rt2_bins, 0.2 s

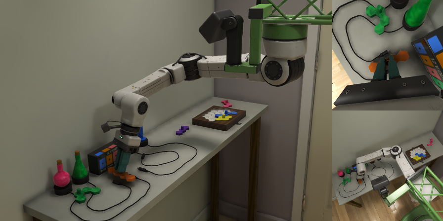R 809 290 851, 17 31 -94, 87 -49 0, 12. Base. Camera 142 1310 1484, 40 -85 -34, -91 -42 -4

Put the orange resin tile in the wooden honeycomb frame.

0 126 115 148 128 128 117 255 128 128 128
